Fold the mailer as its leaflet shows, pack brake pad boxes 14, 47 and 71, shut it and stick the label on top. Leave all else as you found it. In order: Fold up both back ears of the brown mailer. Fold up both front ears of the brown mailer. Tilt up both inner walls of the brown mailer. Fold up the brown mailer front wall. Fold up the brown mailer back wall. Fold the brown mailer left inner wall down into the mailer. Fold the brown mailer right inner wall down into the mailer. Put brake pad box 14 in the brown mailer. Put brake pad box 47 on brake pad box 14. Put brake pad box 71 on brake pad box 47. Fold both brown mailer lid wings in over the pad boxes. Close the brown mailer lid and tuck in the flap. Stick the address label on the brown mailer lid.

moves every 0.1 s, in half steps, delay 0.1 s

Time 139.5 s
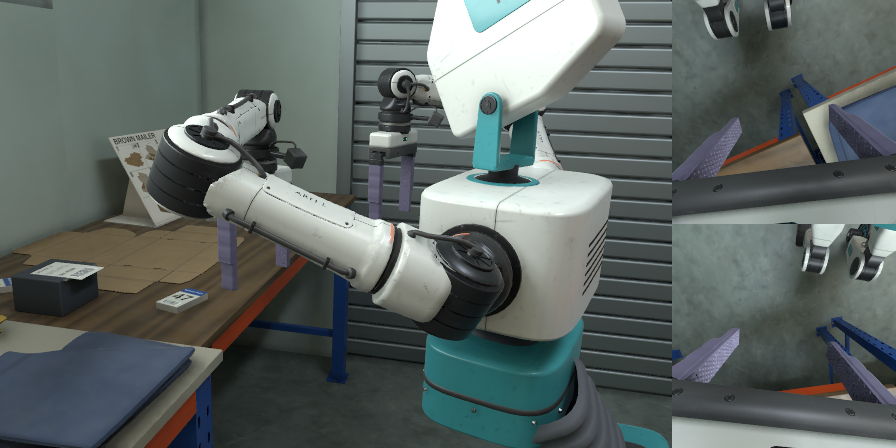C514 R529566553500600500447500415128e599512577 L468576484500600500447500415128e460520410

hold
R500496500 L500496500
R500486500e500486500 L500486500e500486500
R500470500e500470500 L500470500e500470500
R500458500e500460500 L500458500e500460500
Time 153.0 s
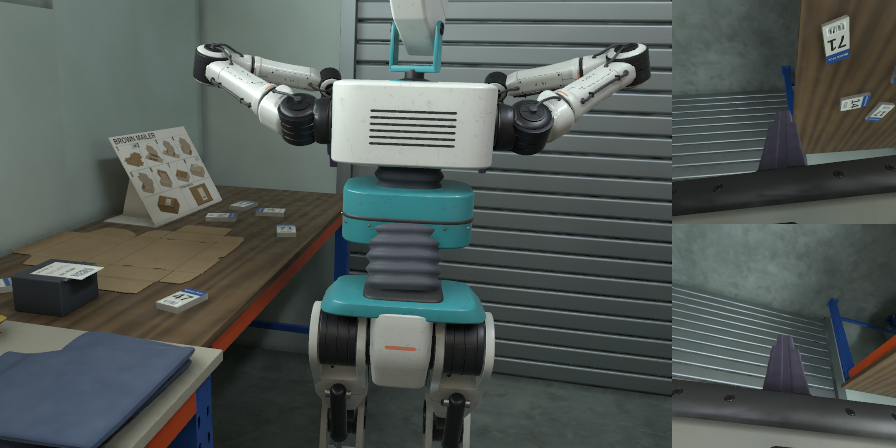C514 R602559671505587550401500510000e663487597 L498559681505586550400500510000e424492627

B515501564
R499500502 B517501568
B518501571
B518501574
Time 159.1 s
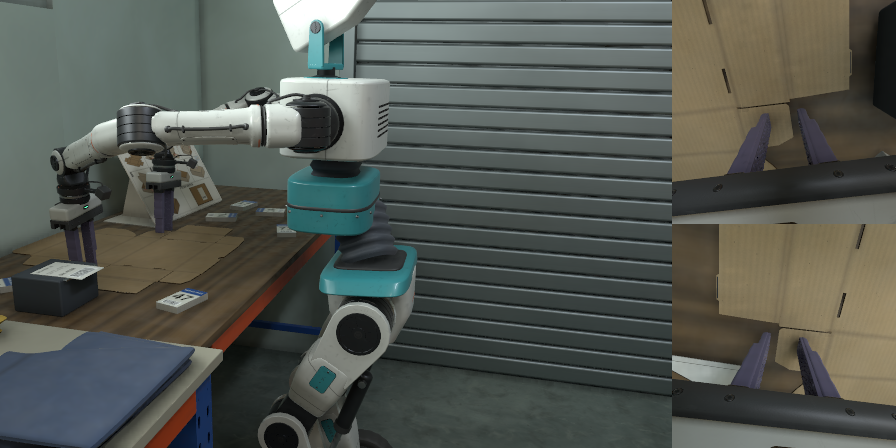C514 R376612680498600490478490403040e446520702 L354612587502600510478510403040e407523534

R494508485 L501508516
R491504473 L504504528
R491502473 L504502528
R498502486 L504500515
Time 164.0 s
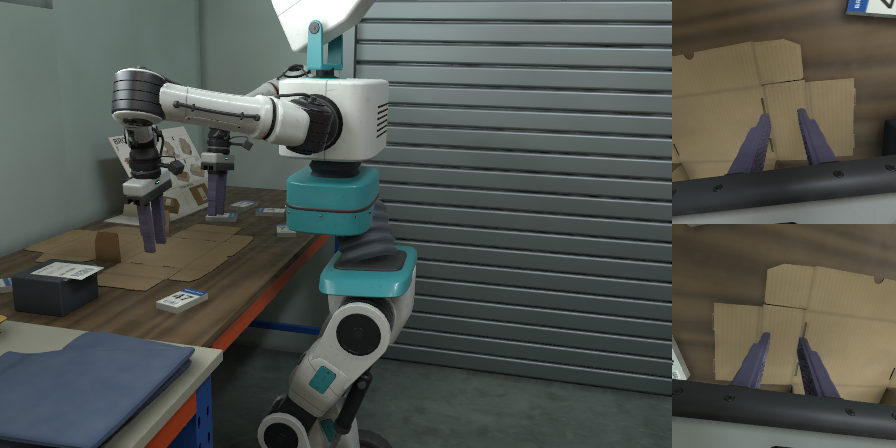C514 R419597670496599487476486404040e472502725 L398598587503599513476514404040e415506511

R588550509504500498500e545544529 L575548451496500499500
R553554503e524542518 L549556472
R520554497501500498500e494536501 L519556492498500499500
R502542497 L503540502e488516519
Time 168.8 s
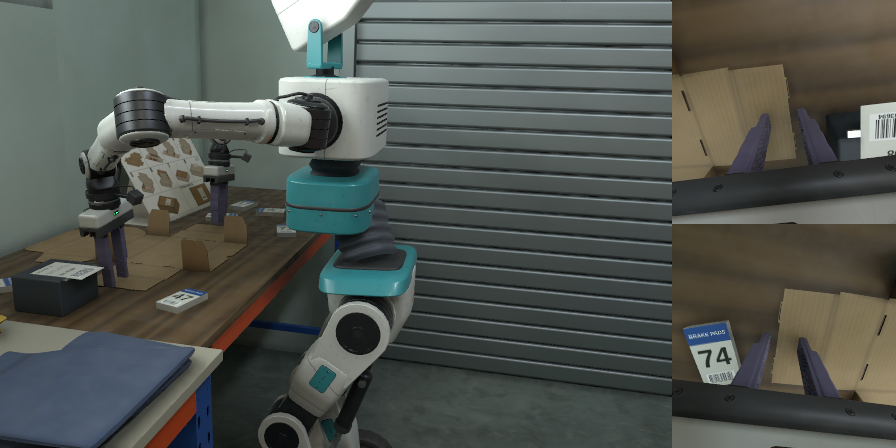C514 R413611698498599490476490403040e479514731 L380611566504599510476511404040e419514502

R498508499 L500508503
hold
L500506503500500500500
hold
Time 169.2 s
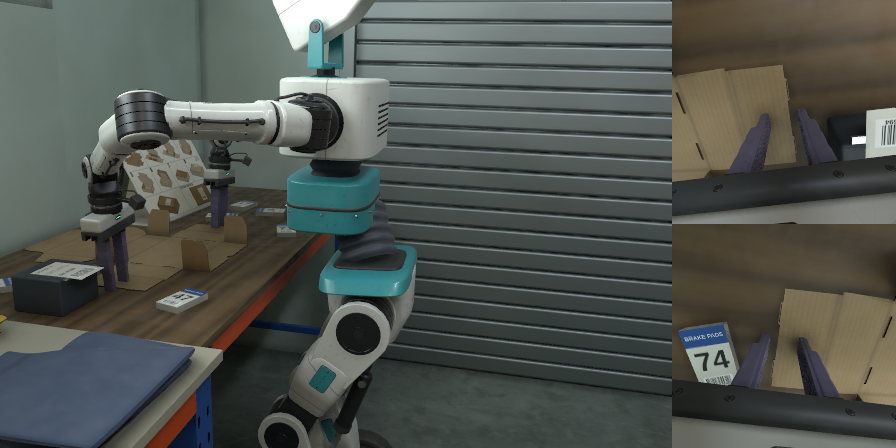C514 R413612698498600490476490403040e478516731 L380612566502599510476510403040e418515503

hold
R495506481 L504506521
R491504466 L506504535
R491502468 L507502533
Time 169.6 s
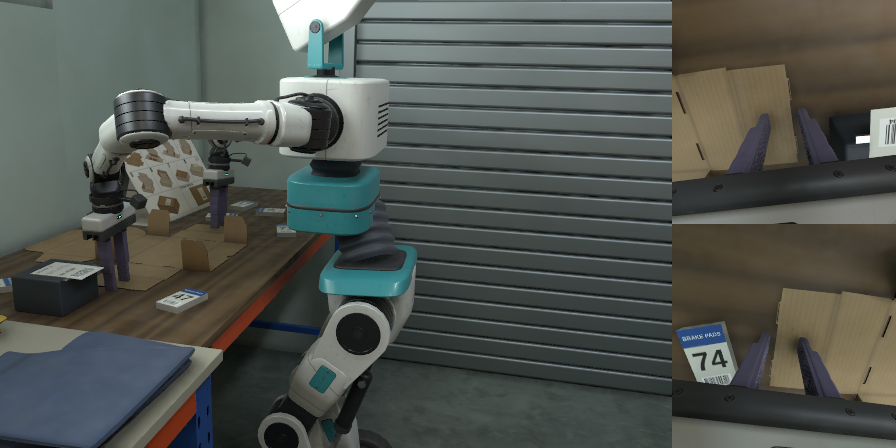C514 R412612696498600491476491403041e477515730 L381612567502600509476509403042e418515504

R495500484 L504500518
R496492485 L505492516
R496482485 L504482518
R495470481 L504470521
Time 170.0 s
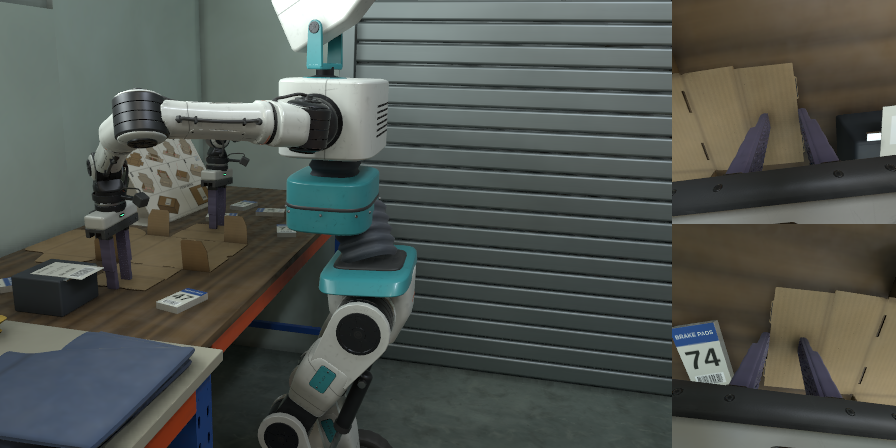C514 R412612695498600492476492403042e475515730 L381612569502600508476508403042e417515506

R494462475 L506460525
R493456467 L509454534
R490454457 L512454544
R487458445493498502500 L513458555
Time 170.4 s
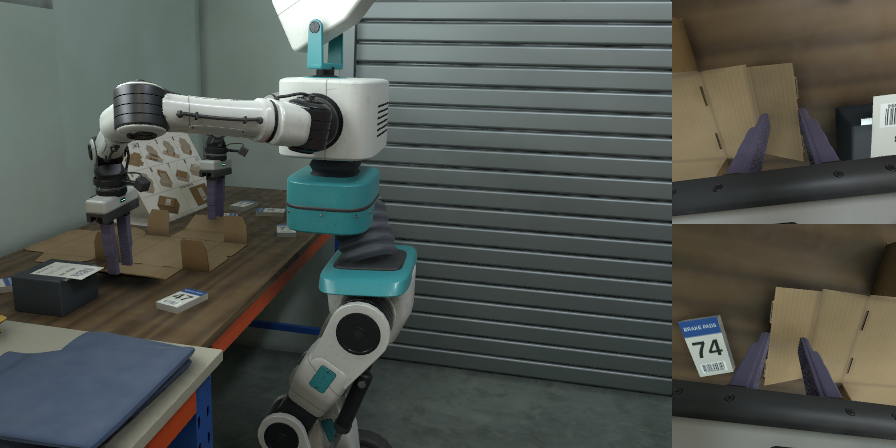C514 R411603692498600493475493403043e476512730 L381603571502600507477507403043e417511506

R484464435 L518466566e489480527
R483480427e470486480 L520480573e485484536
R481496425e464488475 L519496575
R483512429 L517514571
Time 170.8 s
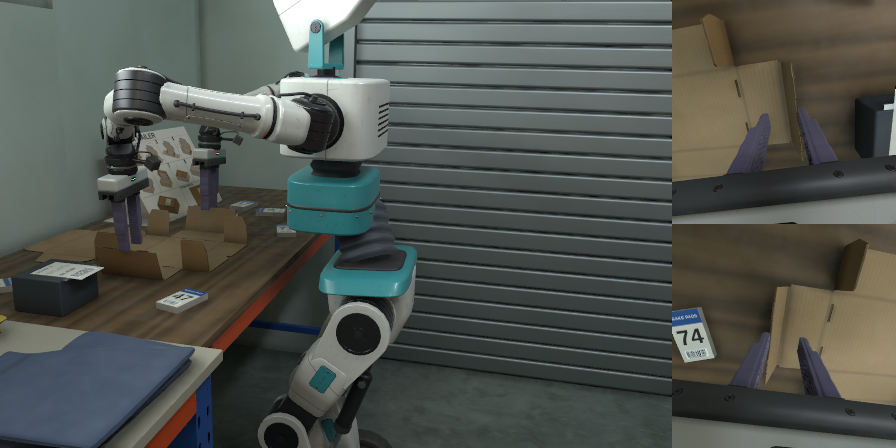C514 R408594680497600492476492403041e471508726 L384594583502600508476508403041e415506512

R484526438 L516526562
R489534449 L513534552
R491532463 L509532537
R496502482 L505502516
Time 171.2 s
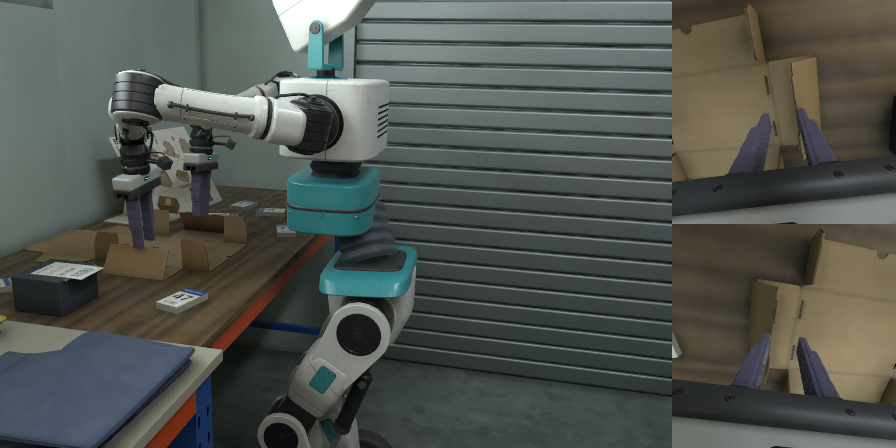C514 R405597667497599490476490403039e463508720 L387597596502600509476510403040e411507522

R498468493497504500540 L500464503503500500526
R495460486496526499500 L498456483502500501500
R488476476492552494500 L492470464
R480484467490564493500e485488484 L488482453497500500500e513486467
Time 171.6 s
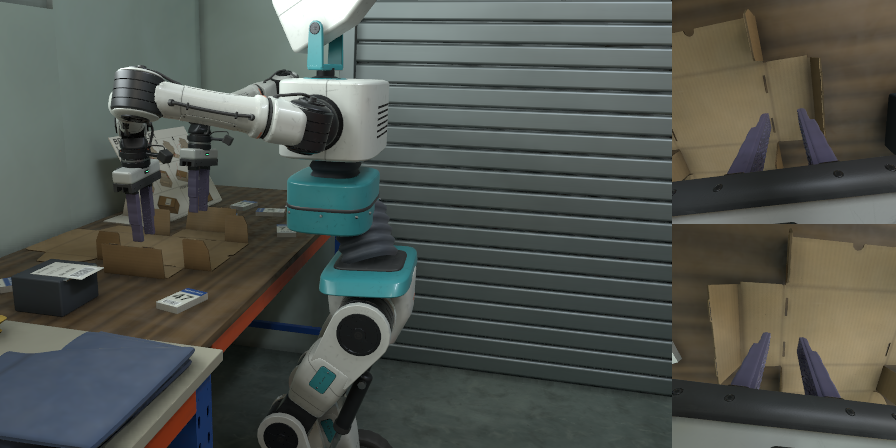C514 R404592664497599488463488408040e462507719 L387592594502599510476510403042e411506521

R479486464492568491540e482486481 L486486449e515488466
R477492467490570490538e482494481 L487496448e515498464
R473502467487570490500e482504484 L487508448e515506464
R468514466486568489500e479510481 L489522454e512510471
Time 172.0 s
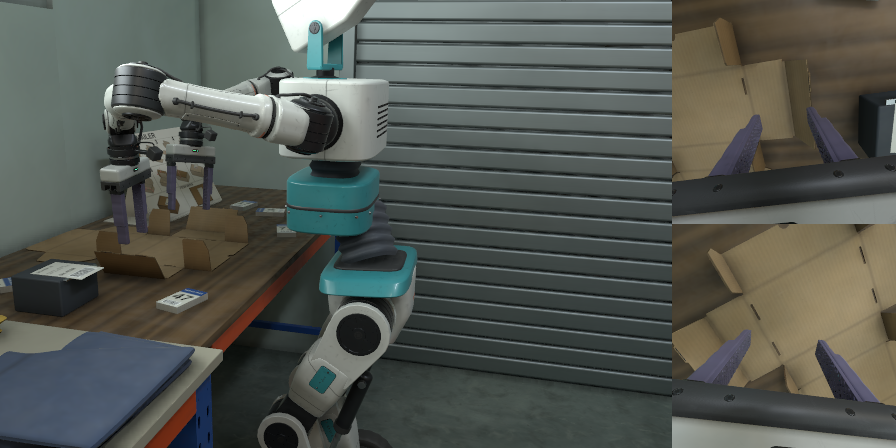C514 R399590657497598483421487441095e458505715 L384590583502600509476509403066e415504513

R467522467485568486500 L492534464
R463528469484568485500 L496546482
R461532468482566487500 L498554499
R463546469484564488500 L502554514
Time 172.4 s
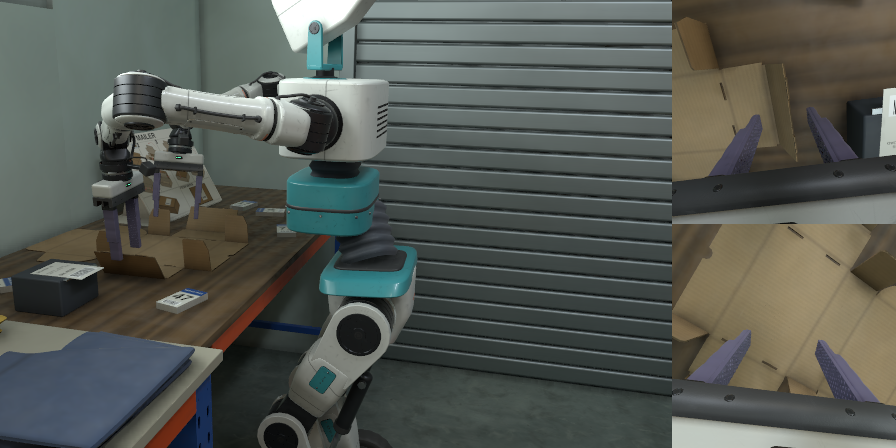C514 R391595650496596473401493490095e453508711 L383598577502600509476509403066e416508508

R466558472486558489500 L506548522
R481562483492534494500 L506540522
R494562495497510500500 L504532521
R500560500e492530494 L507528528
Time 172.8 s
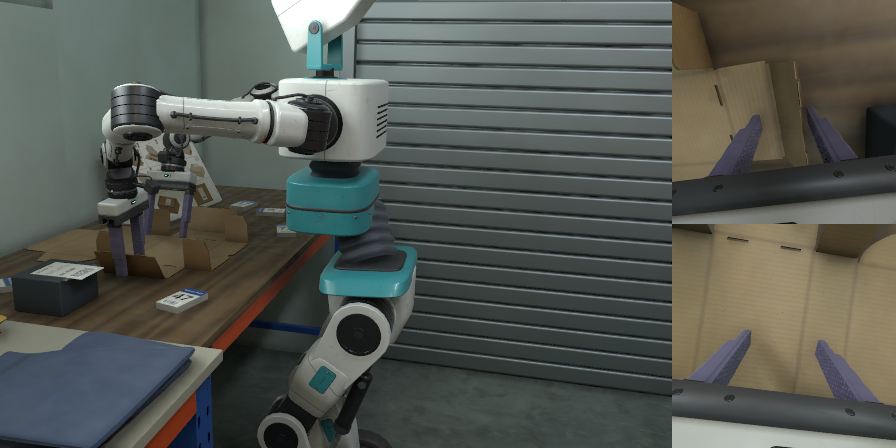C514 R386608645492594467403500524095e449516707 L384608581502600508476509403066e414513512

R502554501e493522492 L509526534
R502544501500500500500 L505516524e493502520
hold
hold
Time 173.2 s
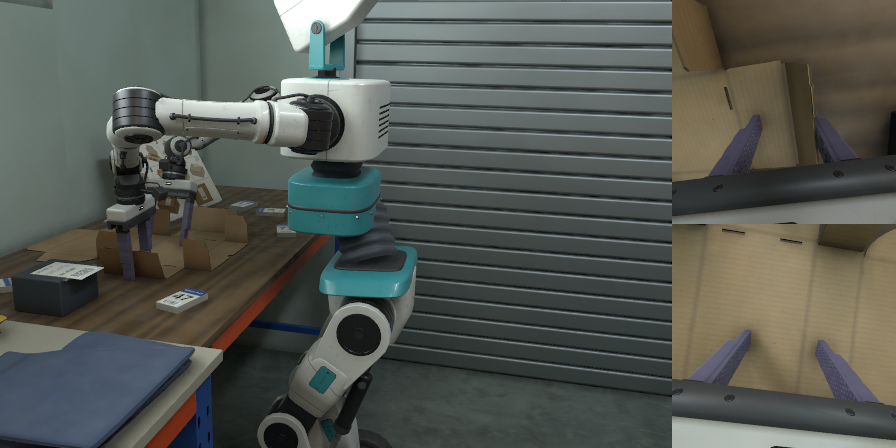C514 R385611645492594466403500524095e448519706 L386612586502600508476509403067e411515518

L497504500
L498504503
L502504524
L505504544
L504502538
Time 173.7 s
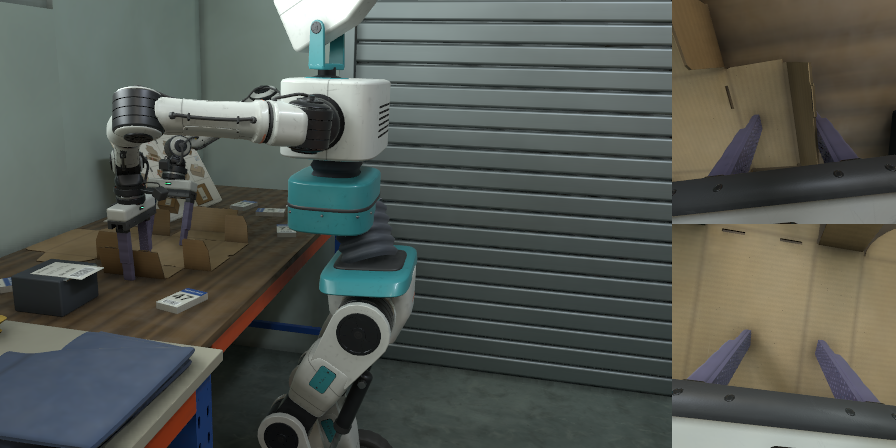C514 R385611645492594466403500524095e448518706 L386612588501600508476508403067e411514519

L499500514
L499490512
L499480514
L501468518
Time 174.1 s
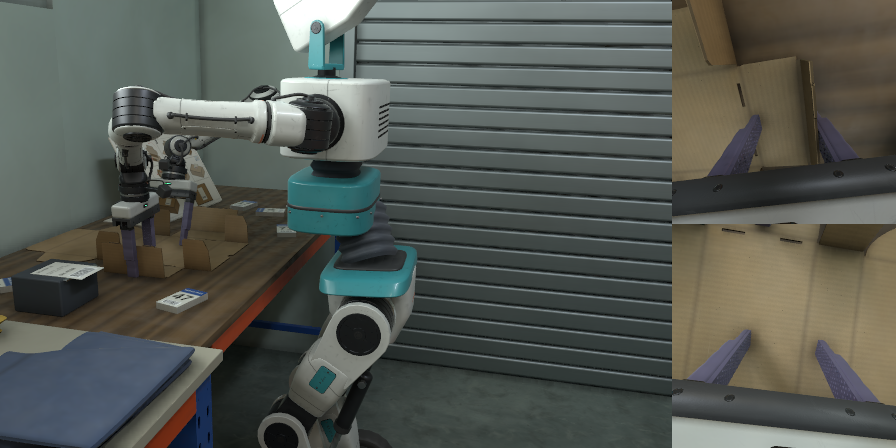C514 R385611645492594466403500524095e448518706 L386611591501600507476507403068e410514522

L502458524
L505452534
L507450543
L509454557
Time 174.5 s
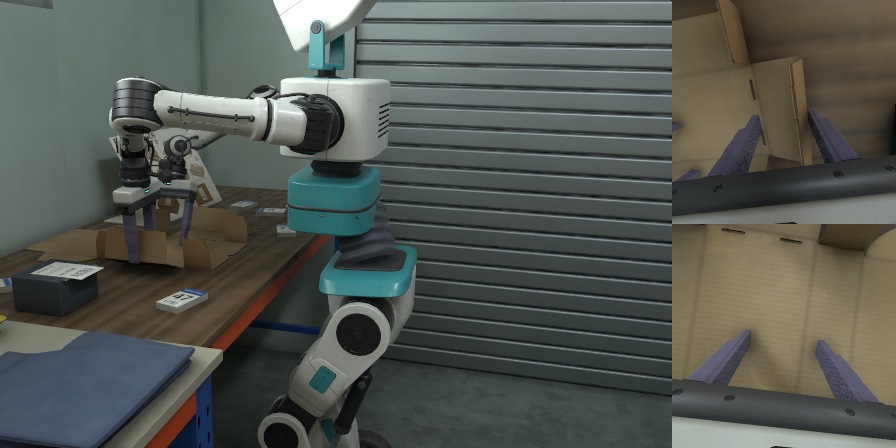C514 R385611645492594466403500524095e448518706 L387602594501600507476507403068e410510523

R502544501 L512462567
L512474570e494482551
L511486561
L497496510
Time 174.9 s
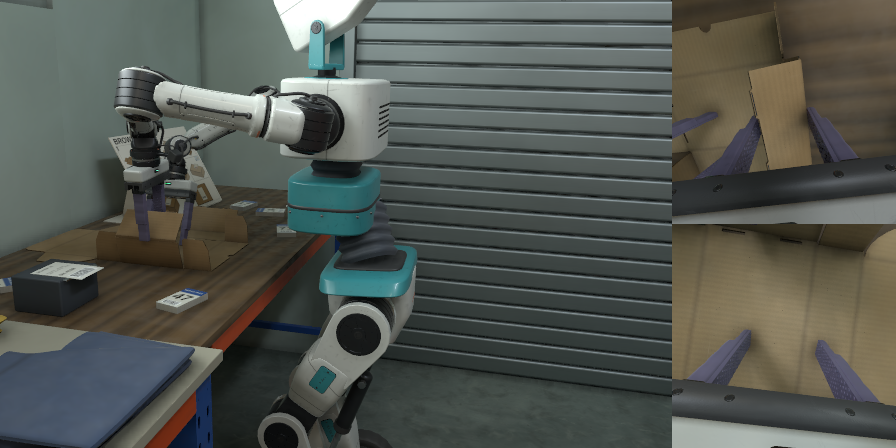C514 R385611645492594466403500524095e448518706 L390593607501600508476508403067e409506532

L482502454
L475506418
L479506409
L514482428
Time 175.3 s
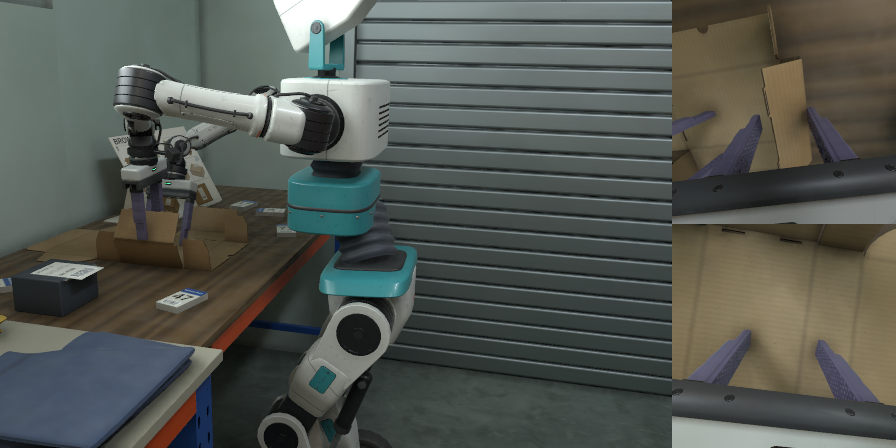C514 R385611645492594466403500524095e448518706 L389592600501600509476509403067e410506526

L555458454e529468439
L585462467e530466447
L602482475498498499489e526476459
L606494495500484497500
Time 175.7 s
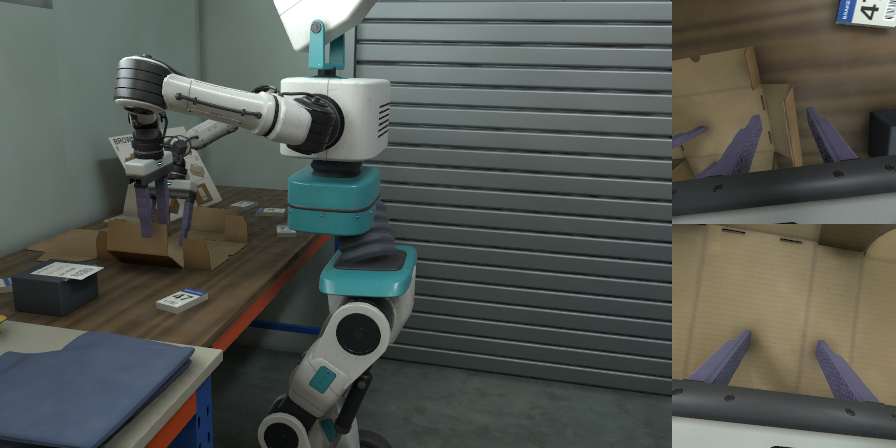C514 R385611645492594466403500524095e448518706 L400586588501600509476509403066e416501511

L601500519498468496500
L576506548500448497500
L554510571501432496500e473476585
L538512582501424496500e474476603
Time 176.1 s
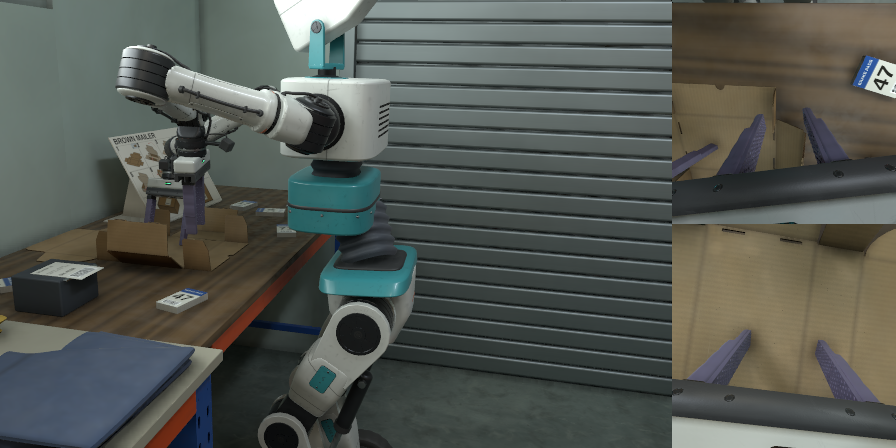C514 R385611645492594466403500524095e448518706 L421585591499600509500509400055e417497513

L531514584501424498500e479482610
L524520584501424498500e485492609
L517528581501424496500e492500610
L509538580501424496500e498514609
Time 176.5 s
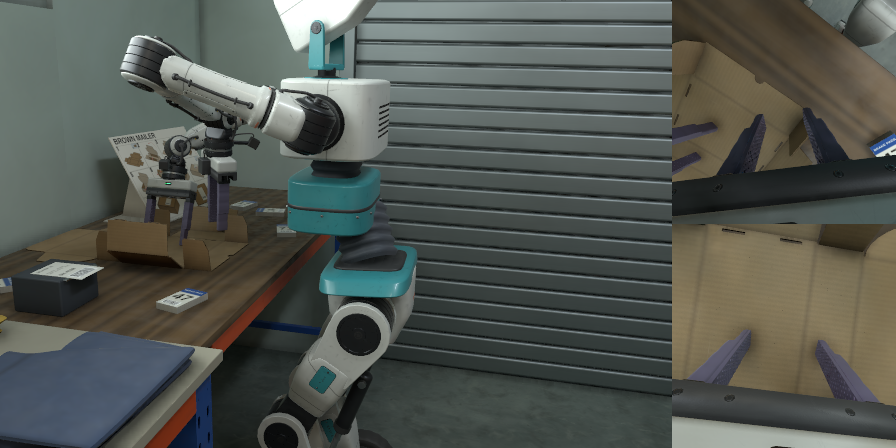C514 R385611645492594466403500524095e448518706 L430588609494600507554509416055e412493538

L505550579500424497500
L503562575498428499500
L502572567501436498500
L497574540501460498500
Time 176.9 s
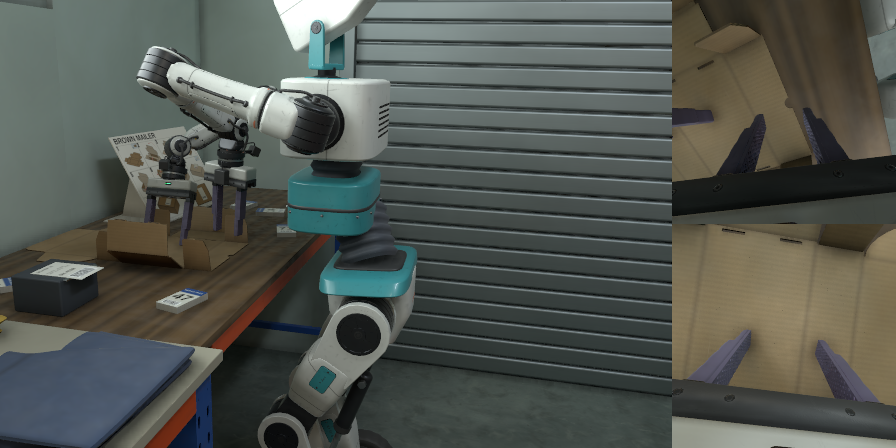C514 R385611645492594466403500524095e448518706 L432598626493600502591507459055e412498562

L495566514
L494546501
L496526499
L496512499
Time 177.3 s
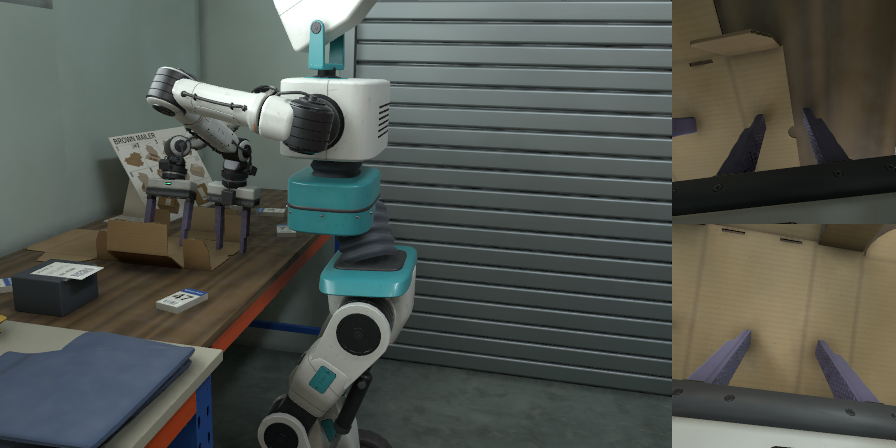C514 R385611645492594466403500524095e448518706 L433611632493600501597507476055e413507570

hold
hold
R503546500 L472504507
R504546501 L454504511
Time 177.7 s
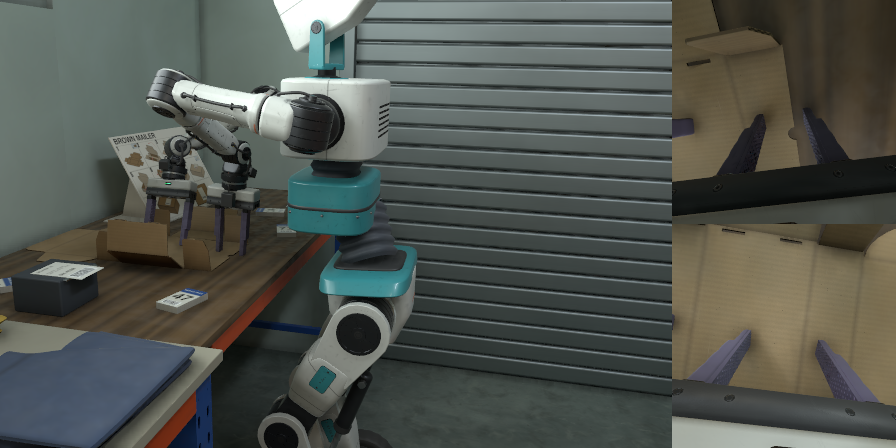C514 R385611645492594466403500524095e448518706 L433612631493600502597507476055e413507570

R507546500 L461502508500498500500
R508546499 L479498504
L479492504
L479484504
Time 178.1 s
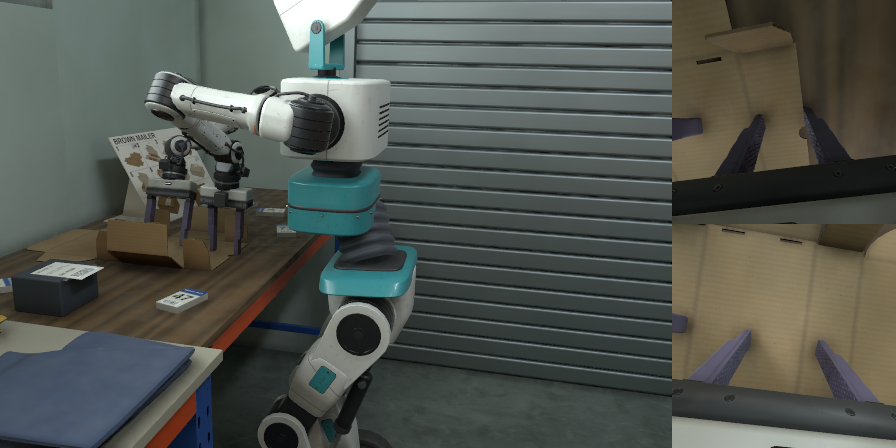C514 R385611645491594466403500524095e448519706 L429612632495600501597505476058e412509569

L476474505
L471462505
R507546500 L461452508
R504546501 L456446509
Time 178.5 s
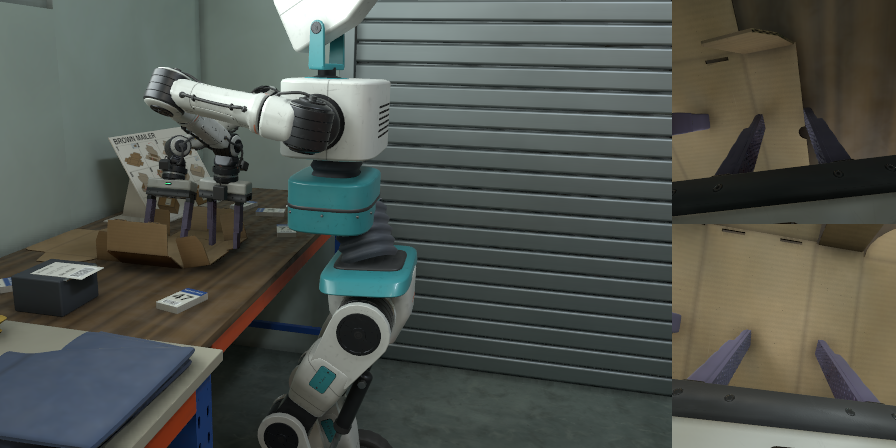C514 R385611645491594466403500524095e448519706 L428607633495600501597505476058e412506568

L474462505
R502546501 L508488496e506476499
L533518493
L536542492502500501500
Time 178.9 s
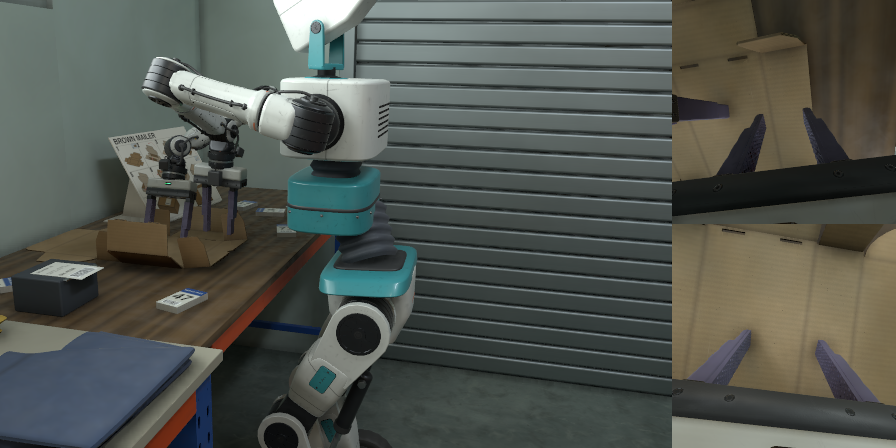C514 R385611645492594466403500524095e448518706 L425599633494600502597507476055e413501566

L519556495512502497500
L498554499520502493500
L482530504520502493500
L472504507519502495500
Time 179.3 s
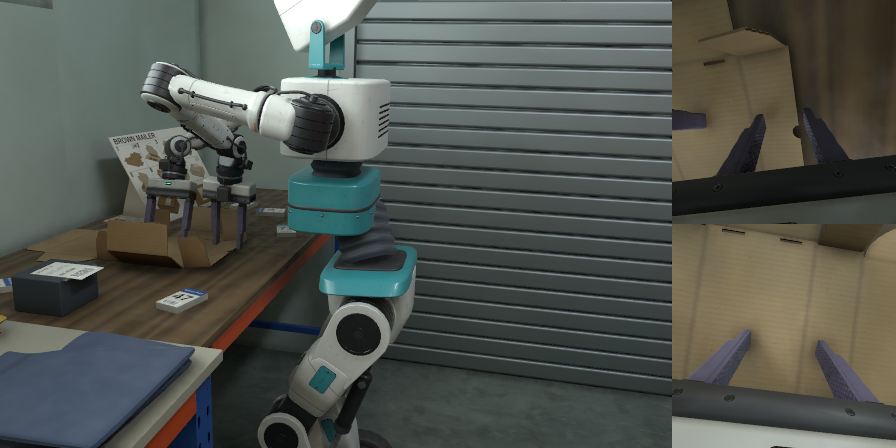C514 R385611645492594466403500524095e448518706 L430609632495599510597507476055e411505564

L471480508519502495500
L467466507522500494500
L456460509524500495500
L446462512522500497500
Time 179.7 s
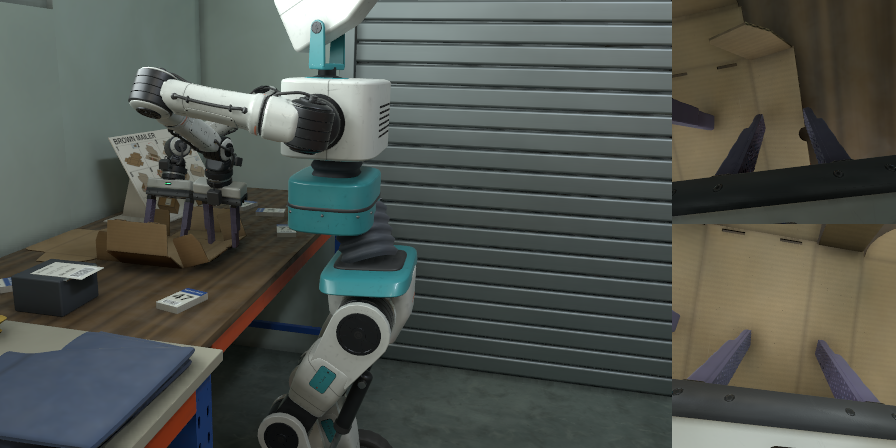C514 R385611645491594466403500524095e448519706 L427605633501597525597506476057e408507551

L439470514521500499500
L435482516521500499500
L439510514522500494500
L452534511520500487500
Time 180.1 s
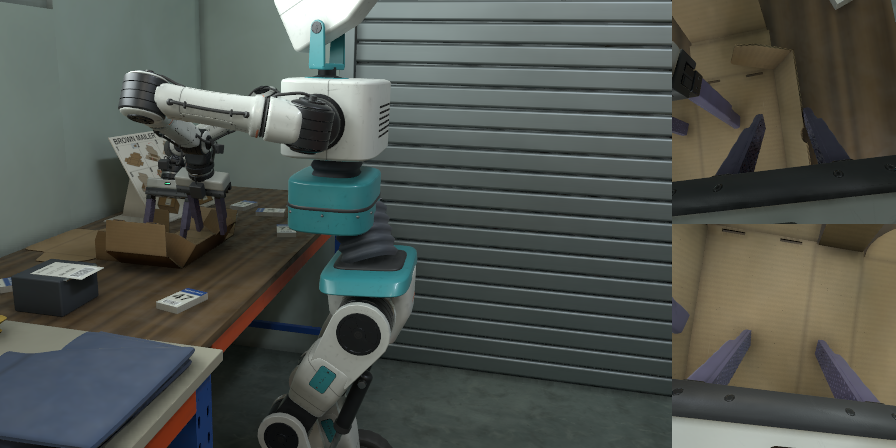C514 R385611645491594466403500524095e448519706 L419598635505591540597505476056e408509538

L465548506511500486500
L473556502501500488500
L483560502e499536514
L490556500e500524510
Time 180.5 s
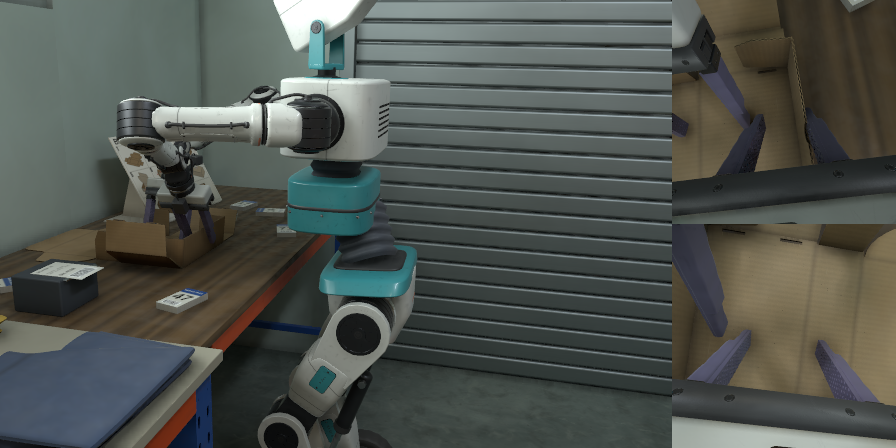C514 R385611645491594466403500524095e448519706 L412607636514587548597497476056e407521534

L493536500500500500500e500516510
L494530501
hold
hold
